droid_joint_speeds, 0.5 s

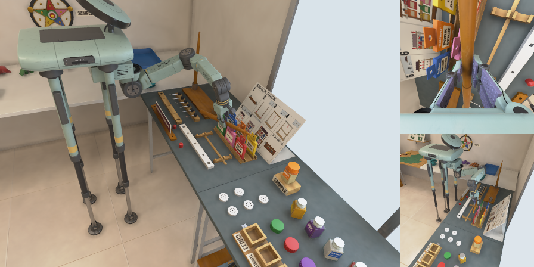R joints 1 113 89 92 82 95 -17, 628 -391 958, 27 6 -96, -93 -22 -28, 20. Torso joints 617. Base. Camera -57 -1323 1772, 39 68 -62, 89 -44 9

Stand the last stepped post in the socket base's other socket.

[-0.49, -0.01, -0.46, 0.46, 0.41, 0.05, -0.42, 1.00, 0.000, 0.000, 0.000, 0.000]
